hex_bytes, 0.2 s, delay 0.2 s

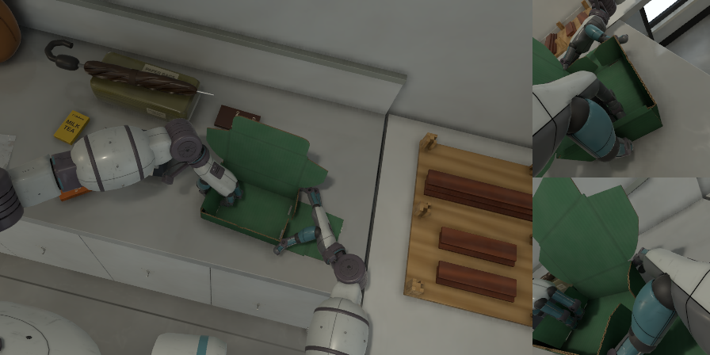R 170 1300 494, -88 38 29, 31 0 95, 119, tips 21 -45 129, 30 159 131, 6 159 132. L -21 1312 551, -8 100 2, -95 -9 30, 33, tips 21 -32 154, 30 -85 155, 6 -86 154. Base. Camera 1342, 8 90 42, 100 -9 0

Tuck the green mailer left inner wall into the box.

80080080080080080000080782982F8007E18158007BA83C80080D7DC8888027ECCF57F78117F98007F08008007F1800800800800
